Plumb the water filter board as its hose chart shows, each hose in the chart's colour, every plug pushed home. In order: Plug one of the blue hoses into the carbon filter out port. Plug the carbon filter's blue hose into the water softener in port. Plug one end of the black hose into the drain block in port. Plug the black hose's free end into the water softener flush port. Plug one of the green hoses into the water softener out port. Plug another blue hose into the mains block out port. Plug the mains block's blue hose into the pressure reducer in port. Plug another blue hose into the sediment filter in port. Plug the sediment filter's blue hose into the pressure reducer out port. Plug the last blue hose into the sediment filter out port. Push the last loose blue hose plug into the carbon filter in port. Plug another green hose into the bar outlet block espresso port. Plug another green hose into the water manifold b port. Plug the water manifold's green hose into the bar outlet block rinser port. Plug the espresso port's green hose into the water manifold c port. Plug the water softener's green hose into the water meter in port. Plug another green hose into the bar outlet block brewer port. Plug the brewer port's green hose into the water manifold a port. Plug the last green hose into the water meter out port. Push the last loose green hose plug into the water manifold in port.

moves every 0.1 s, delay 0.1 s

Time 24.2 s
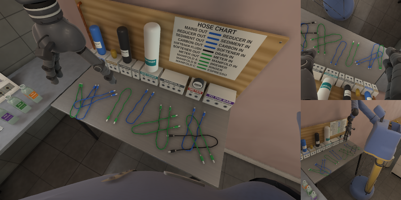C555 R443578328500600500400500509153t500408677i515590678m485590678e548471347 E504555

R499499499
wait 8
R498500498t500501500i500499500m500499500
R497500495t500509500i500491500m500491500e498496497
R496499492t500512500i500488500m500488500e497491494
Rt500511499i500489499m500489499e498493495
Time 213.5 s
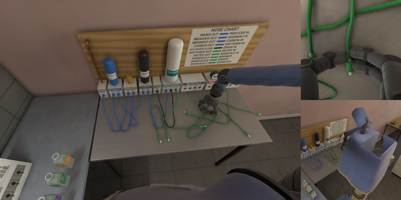C551 R605721398503600504425500566005t500483658i515506660m485514659e659569329 E491551

R499494499
R499489499i500492496e500495501
R499482499t500510495m500492497
R499477499
R500484499i500491495m500492496
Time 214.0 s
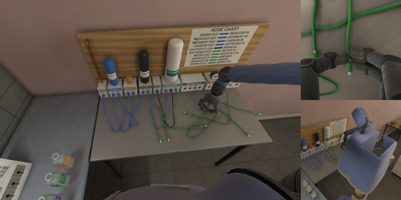C551 R605716398503600504425500566003t500485658i515506660m485514660e660567328 E491551

R499493499
hold
hold
R500486499t500512493i500489494m500490495
R499472498t500518489i500485491m500485492
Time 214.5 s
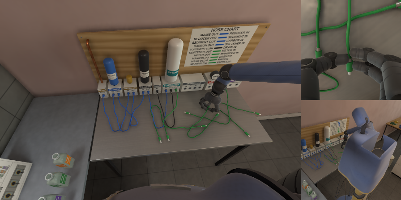C551 R605714398503600504425500566002t500485658i515506660m485514660e661566327 E491551

R499455497t500519488i500483490m500484491e508481492
R498443495500498499500t500517489i500485491m500485492
R496437490499494499500t500519488i500483490m500484491
R493437484498490500500t500519487
R491437480498487500500m500484491e513480482
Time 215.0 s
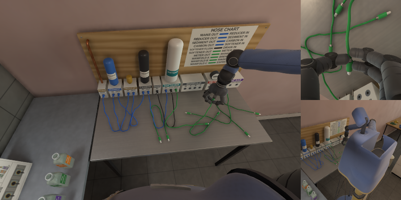C551 R604687395503600504421500561000t500486658i515505660m485513660e667556321 E491551

R490438477498485500500i500483489e513481482
R489438476498484500500e510483483
R490439475499484501500m500484491e511483480
R490439474501484503500t500520487
R490439474504483506500
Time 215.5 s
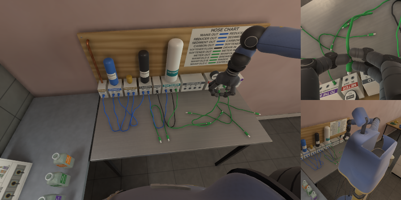C551 R599655383500600505407498537000t500486658i515505660m485512660e674547309 E491551

R490440474505482508500
R489441476506482507500
R487452484506482504500
R486469494504482502500
R487499510501486499500
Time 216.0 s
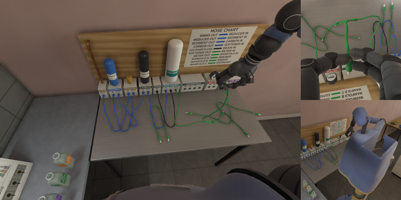C551 R592626374486598515401486500000t500486659i515505660m485512660e682544291 E491551

R490527525499491495500
R493545532497495493500e483498541
R495552533497498493500e479500543
R496553531498500493500e478505542
R497553530498501493500e475510543
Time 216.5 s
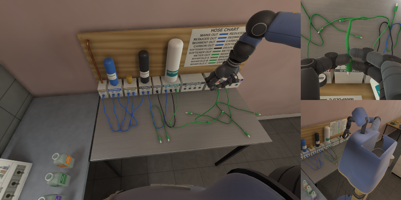C551 R589645387494599509401495491000t500486659i515505660m485512660e675542307 E491551

R497553530500501496500e479514534
R497554531503500499500e483518525
R498554531504500500500e486519522
R498553532504500500500e484520521
R497552532504500500500e484523520
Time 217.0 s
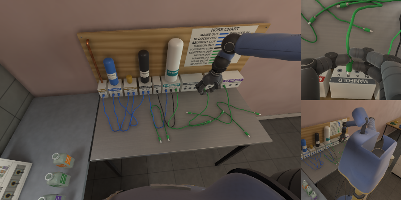C551 R589678407499600510400500491000t500486659i515505660m485512660e661551329 E491551

R497549531504500500500e482524520
R497540527e483520518
R498528524503501501500e485515515
R498519521
R498513519
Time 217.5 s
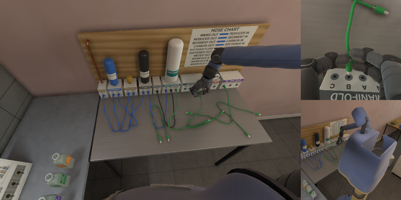C551 R588698420499599513400500492000t500486659i515505660m485512660e653560337 E491551

R498507511
hold
Rt500518488i500484490
Rt500515490i500486492m500487493
Rt500512493i500489494m500490495
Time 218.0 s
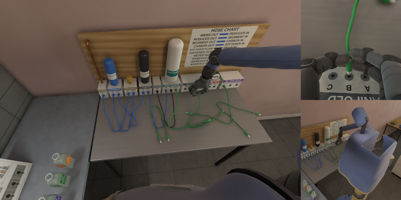C551 R588701425499599514400500492000t500486659i515505660m485512660e650562341 E491551

Rt500510494i500491495m500492496
R500498499
R500498498t500510494
hold
hold
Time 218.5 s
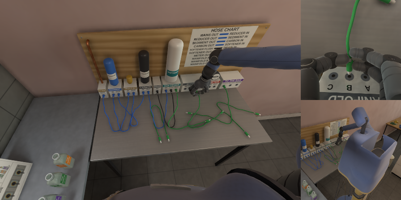C551 R588701425499599514400500492001t500486659i515505661m485513660e650562340 E491551

hold
R498498501501501500500
R498498503
R498498503501501500500
R498498503
R499498503
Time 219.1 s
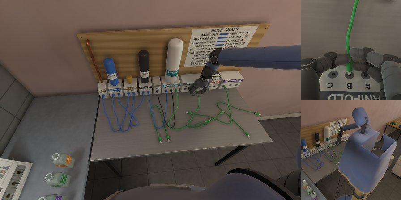C551 R587701426499599515400500494001t500485659i515505661m485513660e650562341 E491551

R499498503
R499498504
R498498505
R499498504t500511493i500490494m500491495
Rt500513492i500489493m500489494
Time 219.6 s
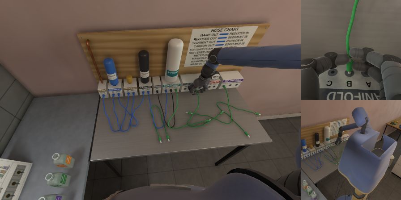C551 R587701428499599515400500493001t500485659i515505661m485513660e649563342 E491551

Rt500515490i500487492m500487493
Rt500517489i500486491m500486492
R499497502t500519487i500484490m500484491
R498496500t500520486i500483489m500483490
R498495499
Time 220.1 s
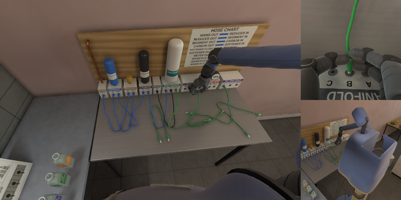C551 R587701428499599515400500493001t500486659i515505660m485513660e649563342 E491551

R498495502
R498496505
R498496508
R498497508
R497497509
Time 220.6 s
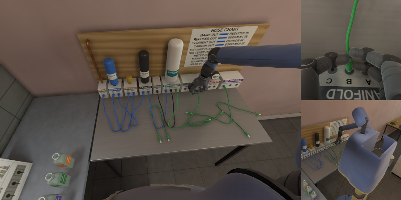C551 R587700430499599515400500493000t500486659i515505660m485513660e648563343 E491551

R497496510
R497496512
R497497513
R497497511
R497496508
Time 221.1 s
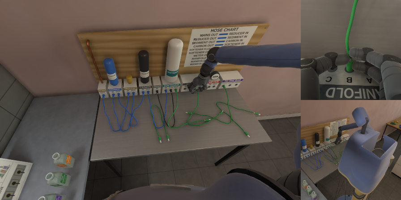C551 R587701432499599515400500493000t500486658i515505660m485513660e646563345 E491551

R498496503e499498501
R499496498e501495500
R499496497e501497500
Re500501500
hold
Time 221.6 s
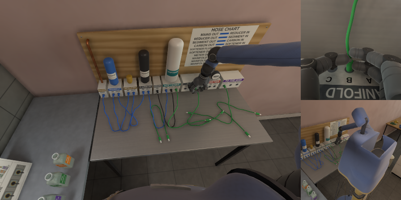C551 R587699430499599515400500494000t500486659i515505660m485513660e647561343 E491551

hold
Rm500483491
Rt500514491i500491493m500489494
Rt500502497i500504498m500499498
Rt500494500i500514500m500507500
Rt500492500i500515500m500508500
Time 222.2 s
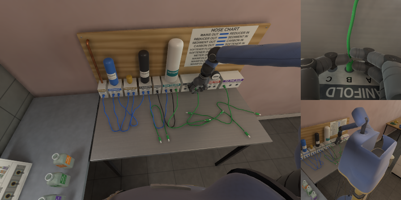C551 R587700430499599515400500494004t500485659i515508660m485513660e647561343 E491551

Rt500492500i500513500m500508500
Rt500496500i500505500m500503500
Rt500499500
R499497498t500498500i500501500m500502500
R499489494
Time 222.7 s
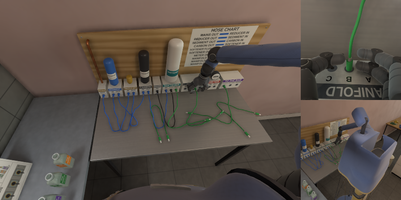C551 R587700430499599515400500494022t500477659i515521660m485521660e648561343 E491551

R501480489500501500500
R509476483500505500500
R517477476499510500500
R529486469498518500500
R540496466497524500500
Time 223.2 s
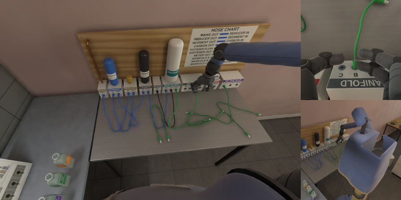C551 R592690422500599515400500504025t500475659i515523660m485523660e655558336 E491551

R545502464496527500500e523500472
R545502463496528501500e522499471
R545500463497528501500
R545501463497528501500
R542507465497526501500
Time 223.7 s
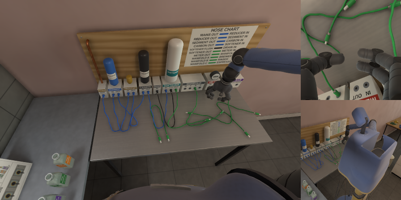C551 R616691402505600508415500553025t500475659i515523660m485523660e668557318 E491551

R535513471498522501500
R523524481498515501500
R511532490499508501500
R504531496e495508508
R500523499
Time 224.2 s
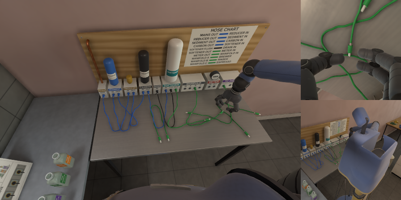C551 R630704391504600503435500576025t500475659i515523660m485523660e674561308 E491551

R499511499
hold
hold
hold
R497509497
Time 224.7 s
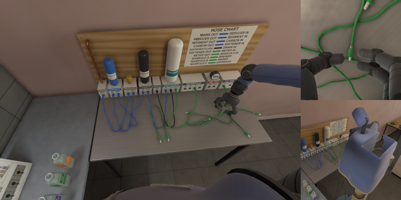C551 R630708391504600503435500576025t500475659i515523660m485523660e673562310 E491551

R495519496500501500500
R495522496
R496519496
R498515496
R499510498t500505500i500496500m500496500
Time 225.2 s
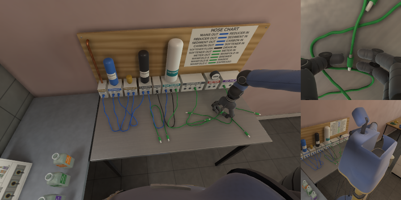C551 R629719389504600503436500576025t500475659i515523660m485523660e671566312 E491551

R499505499t500506500i500495500m500495500
R499502499i500495500m500495500
R499500499t500504500i500495500m500495500
Ri500495500m500495500
Rt500503500i500495500m500495500
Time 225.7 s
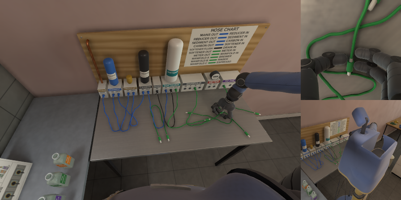C551 R629721389504600503435500576013t500482659i515517660m485517660e670568314 E491551

Rt500503500i500495500m500495500
Rt500499500i500495500m500500499
Ri500495500m500501500
Ri500494499
Ri500494499
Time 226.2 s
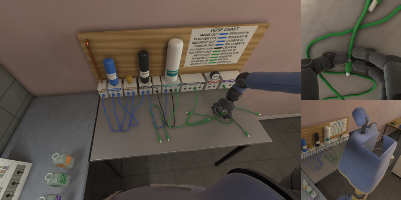C551 R629721389504600503435500576008t500482659i515510661m485514660e670568313 E491551

Ri500494500
Ri500494500
Rt500505498i500497498m500497499
Rt500510496i500495496m500493497
Rt500513494i500493494m500491496
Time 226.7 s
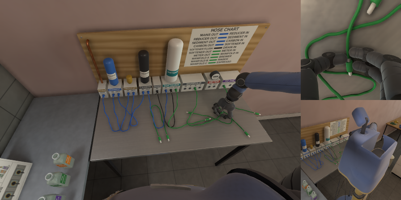C551 R629721389504600503436500576006t500482659i515506661m485514660e670568313 E491551

R499497499
R499494499m500492496
R499489499
R499482498i500492495
R500478498
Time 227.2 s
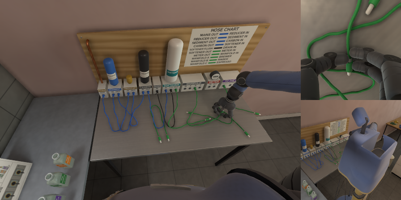C551 R628718389504600504436500576003t500485658i515506660m485513660e671567313 E491551

R500484499
R499493500
hold
hold
R499487499t500512493i500490494m500490495e500494501
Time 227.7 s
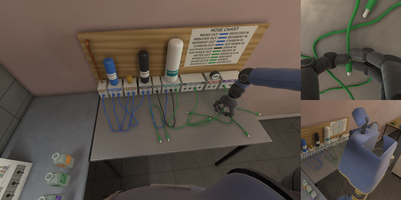C551 R629714390504600503436500576003t500485658i515506660m485513660e672565311 E491551

R499473498t500518489i500485491m500485492
R499456496500499500500t500519488i500484490m500484491
R501447492499497500500t500519487m500484491
R502449485498491501500t500519487i500484490m500484491
R505460480498484501500
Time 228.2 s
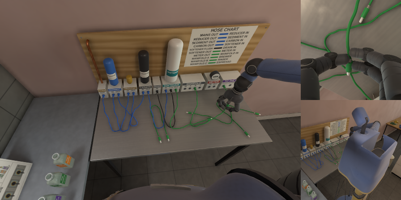C551 R629695388503600504433500574000t500486658i515505660m485512660e676559305 E491551

R513475488498480501500
R522488502498479501500
R532498521499478500500
R540503535501476499500e495498512
R543505541502477498500e492499517
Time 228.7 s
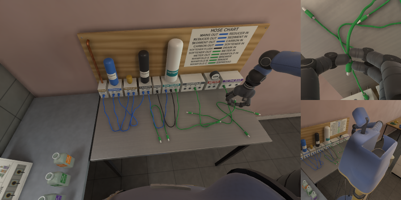C551 R641687390501600502410500543000t500486658i515505660m485512660e679556297 E491551

R542506542503479498500e490501521
R542507542504480499500
R541507543504481499500
R540507542504482499500
R535508541504484499500m500484491
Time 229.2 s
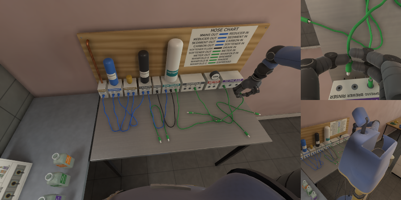C551 R664692413500600507400499506000t500486658i515505660m485512660e674556308 E491551

R524511536504488499500
R512512530503493499500e479510533
R504513524
R499511520
R498507509
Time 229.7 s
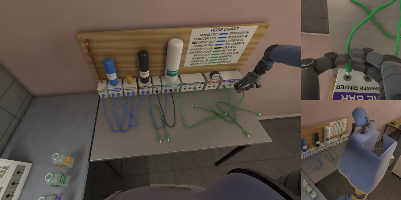C551 R674699430498599510401500490000t500486658i515505660m485512659e665560322 E491551

R498500502501500499500t500517490i500486492m500486493
R500498498t500513492i500489494m500489495
Rt500510494i500491495m500491496
Rt500510495i500492496
R499498501501499500500m500491496
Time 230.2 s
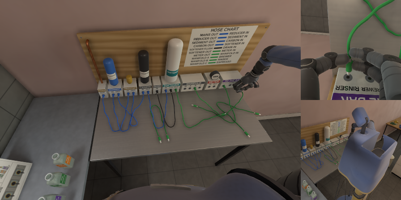C551 R674700432499599511401500490001t500485659i515505660m485512660e663562325 E491551

R500498503501498500500
R500498503
R499498502
R498497502
R498497503
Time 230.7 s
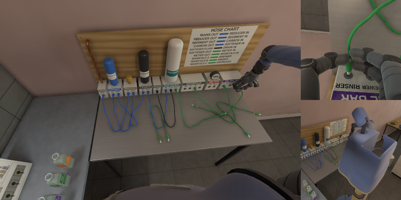C551 R674700434499599512401500488002t500485659i515505661m485512661e662562326 E491551

R498498504
R498498505
Rt500512492i500489493m500489494
Rt500514491i500488493m500488494
Rt500516489i500486491m500486492
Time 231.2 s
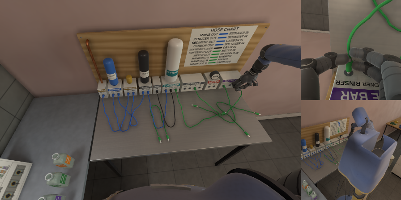C551 R674700436499599512401500488001t500485659i515505661m485512660e660563329 E491551

Rt500518488i500485490m500485491
Rt500521486i500483489m500483490
R499497501
R499496503t500520486
R498496505
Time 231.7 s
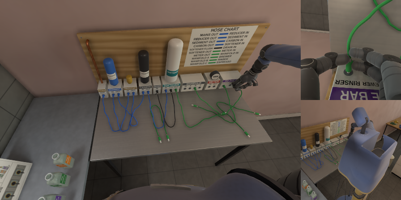C551 R674700437499599512401500488000t500486659i515505660m485512660e660563329 E491551

R498497506
R497497508
R497497510
R497497511
R497498510
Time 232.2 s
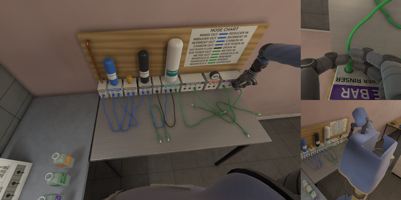C551 R674700439499599512401500488000t500486659i515505660m485512660e658563332 E491551

hold
hold
R498497502
R499496497
R499497497
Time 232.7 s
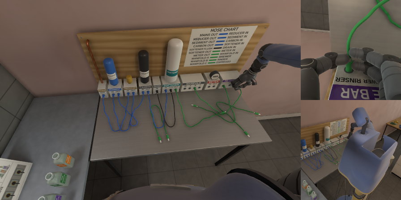C551 R674700439499599512401501488000t500486659i515505660m485512660e658564332 E491551

hold
R497496499
hold
hold
Rt500514490i500491493m500489493
Rt500502497i500504498m500500498
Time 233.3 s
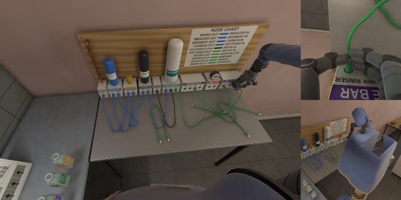C551 R674700438499599512401501488000t500486659i515505660m485512660e659563330 E491551

Rt500494500i500514500m500508500
Rt500493500i500515500m500509500
Rt500493500i500512500m500508501
Rt500496500i500505500m500503500
Rt500499500i500501500
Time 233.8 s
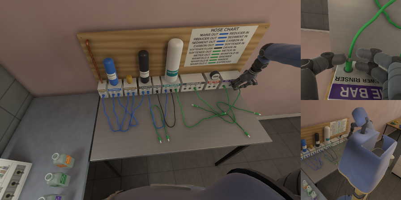C551 R674699438499599512401500488020t500478659i515521660m485520660e659563330 E491551

R499497498t500498500i500502500m500502500
R500488494
R498478489500499500500
R490474484500496500500
R476477482499491500500m500501500e507487490
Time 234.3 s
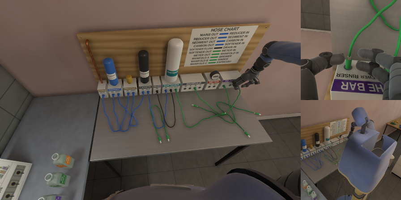C551 R673694435499599512401501487025t500476659i515523660m485522660e662560326 E491551

R460487481499485500500e505491495
R447496481498481500500e500495499
R442501480498479499500e498498502
R440500480498478500500e496497505
R441501479498478500500
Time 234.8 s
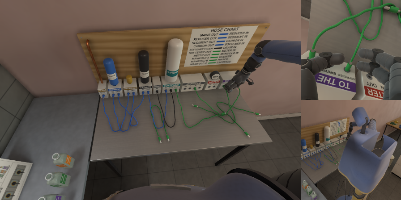C551 R648691426497600509410501456025t500476659i515523660m485523660e666555321 E491551

R441500479499478500500
R440500479499478500500
R440500480498479500500e489499515
R440500481498479499500e485497520
R441500481498478499500e484499521
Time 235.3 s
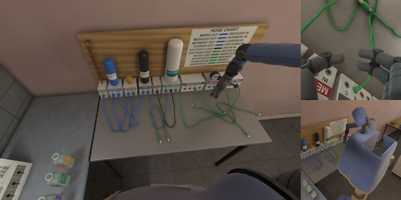C551 R616691415495600505435501424025t500476659i515523660m485523660e664553325 E491551

R444504481499479500500e484502521
R449512481499481500500e482506522
R464521487499487500500
R481531493499493500500
R493533496
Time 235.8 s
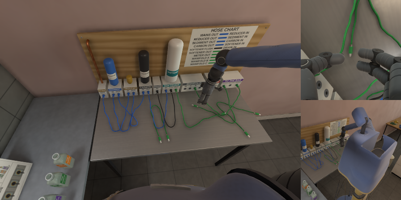C551 R591699408496600502462500407025t500476659i515523660m485523660e656555335 E491551

R498526498
R500514498
hold
hold
R499498499
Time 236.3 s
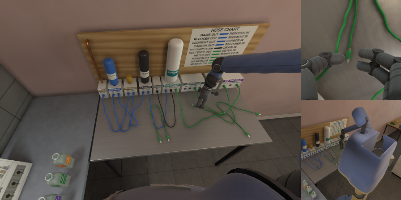C551 R590709407495600502463500407025t500476659i515523660m485523660e653560338 E491551

hold
hold
hold
hold
hold
R499509499501501500500
